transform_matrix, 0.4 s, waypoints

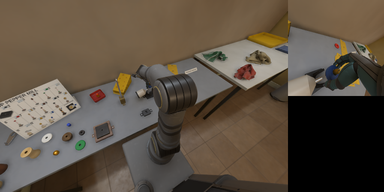R 451 -140 121, -1 1 -100, 50 -87 -1, 47, tips 13 10 105, 20 69 105, 5 69 105. Base. Head -26 52. Camera 7 126 639, 56 -27 -79, -44 -90 0
matrix: 0.866 0.500 -0.010 0.451 0.500 -0.866 0.008 -0.140 -0.004 -0.012 -1.000 0.121; gripper: 0.047; thumb: 0.013 0.010 0.105; index: 0.020 0.069 0.105; middle: 0.005 0.069 0.105
base: 0.000 0.000 0.000
head: -0.455 0.904

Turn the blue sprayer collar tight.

matrix: 0.361 0.933 -0.003 0.452 0.933 -0.361 0.001 -0.140 0.000 -0.003 -1.000 0.122; middle: 0.005 0.068 0.105
head: -0.452 0.904
